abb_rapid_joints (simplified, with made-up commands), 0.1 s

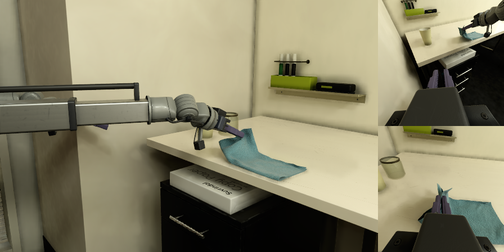R joints 25 159 159 39 -35 -44, 913 -483 819, 90 -3 -44, -3 -100 0, 3. L joints -27 15 15 0 -24 0, 628 -125 828, 81 -41 -41, -45 -89 0, 14. Torso joints 436. Camera 149 -1140 1068, 63 74 -22, 76 -65 0
T_ROB_R: MoveAbsJ [25.2,158.7,158.7,38.9,-34.6,-44.5], v10, fine, tool0;
T_ROB_R: g_MoveTo 2.9;
T_ROB_L: MoveAbsJ [-26.9,15.4,15.4,0.1,-23.9,0.1], v10, fine, tool0;
T_ROB_L: g_MoveTo 13.9;
Set_torso [435.7];

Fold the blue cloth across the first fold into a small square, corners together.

T_ROB_R: MoveAbsJ [28.2,161.6,161.6,49.8,-33.7,-54.8], v500, fine, tool0;
T_ROB_R: g_MoveTo 5.6;
